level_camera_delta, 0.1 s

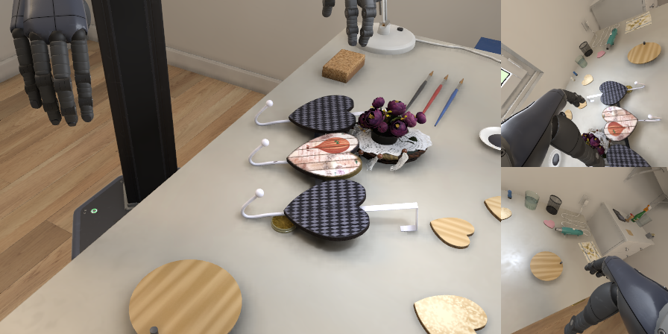R -199 309 551, 0 100 0, 23 0 -97, 96, tips 15 -12 123, 21 106 124, 4 106 125, -13 107 122, -28 104 102. L 148 329 796, 0 100 -2, -28 2 96, 96, tips 15 12 123, 23 -106 124, 6 -106 125, -10 -40 66, -21 -39 60. Camera 585, 0 61 79, 100 -1 0

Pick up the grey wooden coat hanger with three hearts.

R500500500500500500500 L500530495495487501500t500500500i499500500m500500500r500500500l500500500
